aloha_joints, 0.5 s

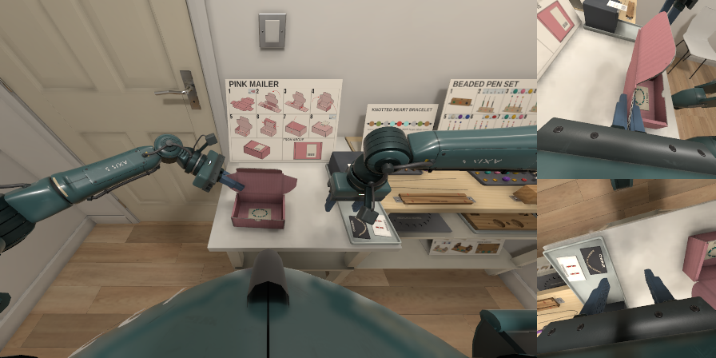R joints 105 53 -113 128 -99 73 -104, 382 -192 91, 16 0 -99, 1 100 0, 61. L joints 63 48 -74 94 -60 57 -65, 466 84 82, -6 -81 -59, -100 6 3, 2. Torso joints 348. Base. Head 0 46. Camera 110 0 477, 70 0 -72, 0 -100 0
[1.098, 0.835, -1.290, 1.638, -1.041, 0.992, -1.132, 0.01, 1.836, 0.928, -1.970, 2.239, -1.721, 1.283, -1.809, 0.56, 0.348, 0.000, 0.000, 0.000, -0.001, 0.802]

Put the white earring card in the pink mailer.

[1.098, 0.834, -1.291, 1.637, -1.043, 0.991, -1.131, 0.00, 1.871, 1.290, -2.026, 2.188, -1.695, 1.308, -2.229, 0.56, 0.348, 0.000, 0.000, 0.000, -0.001, 0.802]
